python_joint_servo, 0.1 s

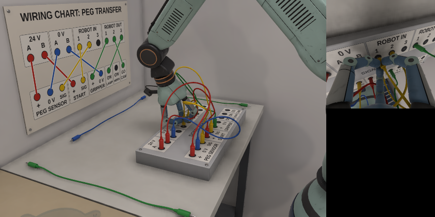R joints 18 28 102 -23 54 131, 385 -228 59, -28 -29 -92, -63 -67 40, 7, tips 0 -9 130, 12 4 133, -12 5 133. Torso joints 255. Base. Camera 139 612 436, 33 -87 -36, -94 -35 -1
arm.servo_j([0.319, 0.495, 1.786, -0.402, 0.936, 2.280])
arm.gripper.move(0.007)
arm.move_thumb(0.000, -0.009, 0.130)
arm.move_index(0.012, 0.004, 0.133)
arm.move_middle(-0.012, 0.005, 0.133)
torso.move(0.255)
base.move(0.000, 0.000, 0.000)

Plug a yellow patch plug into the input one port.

arm.servo_j([0.368, 0.443, 1.848, -0.314, 0.826, 2.108])
arm.gripper.move(0.013)
arm.move_thumb(0.000, -0.015, 0.133)
arm.move_index(0.013, 0.008, 0.132)
arm.move_middle(-0.013, 0.008, 0.133)
